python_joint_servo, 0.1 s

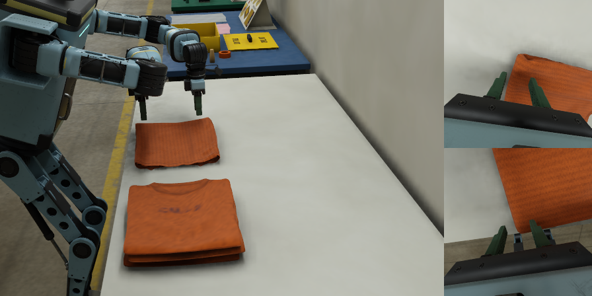R joints 96 2 -97 108 73 -88 101, 306 71 868, 0 1 -100, 10 -100 -1, 48. L joints 96 24 -88 90 76 -85 72, 503 86 870, 0 -2 -100, 11 -99 2, 47. Torso joints 452. Base. Camera 532 -1828 1584, 3 91 -41, 100 -4 -3
right.servo_j([1.667, 0.030, -1.689, 1.878, 1.272, -1.530, 1.771])
right.gripper.move(0.048)
left.servo_j([1.672, 0.414, -1.531, 1.570, 1.332, -1.487, 1.264])
left.gripper.move(0.047)
torso.move(0.452)
base.move(0.000, 0.000, 0.000)

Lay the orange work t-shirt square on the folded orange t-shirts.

right.servo_j([1.664, 0.019, -1.695, 1.862, 1.274, -1.536, 1.768])
right.gripper.move(0.045)
left.servo_j([1.663, 0.425, -1.527, 1.572, 1.332, -1.474, 1.255])
